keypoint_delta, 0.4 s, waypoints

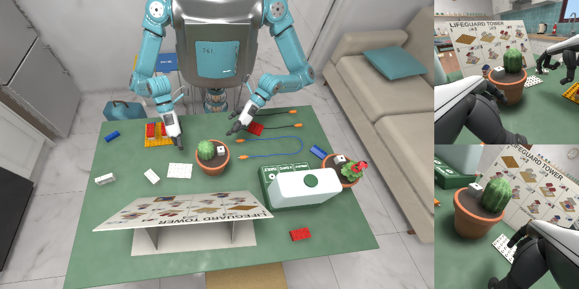R -135 672 430, 16 99 1, 15 -1 -99, 42, tips 15 7 119, 15 85 118, 6 43 74. L 59 659 496, -61 79 9, 14 0 99, 46, tips 15 -5 124, 15 -89 125, 6 -43 74. Base. Camera 756, 1 85 52, 100 -1 0

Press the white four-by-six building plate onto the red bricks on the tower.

R464525403516498493492500500t500502496i500500498m500500500 L500500500499500495501500504t500500500m500500500 B500500500
